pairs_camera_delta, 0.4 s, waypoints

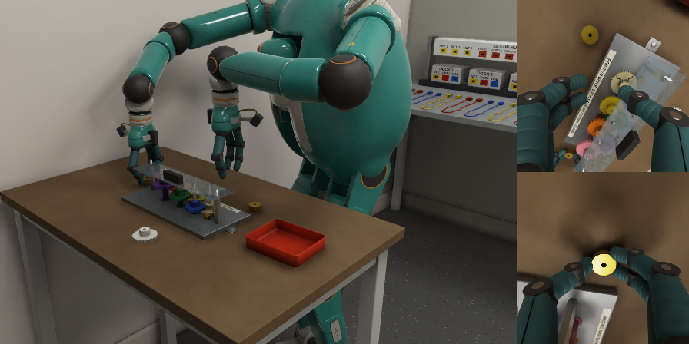R -297 13 1351, 1 93 35, 47 -32 82, 18, tips 0 -19 145, 12 16 146, -12 18 146. L -70 -10 1156, 1 94 35, -34 33 -88, 35, tips 0 27 145, 12 -26 147, -12 -26 146. Base. Camera 506, 0 -94 -35

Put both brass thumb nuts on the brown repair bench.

R: position x=+0 y=+1 z=+0 grip=-14 thumb thumb_x=+0 thumb_y=+15 thumb_z=-6 index index_x=+0 index_y=-11 index_z=-4 middle middle_x=+0 middle_y=-12 middle_z=-4 | L: position x=-122 y=-13 z=-12 rotation rx=+0.5 ry=+18.7 rz=+6.8 grip=+1 thumb thumb_x=+0 thumb_y=+0 thumb_z=+0 index index_x=+0 index_y=-1 index_z=+0 middle middle_x=+0 middle_y=+0 middle_z=+0 | base forward=+0 left=+0 turn_left=+0.0
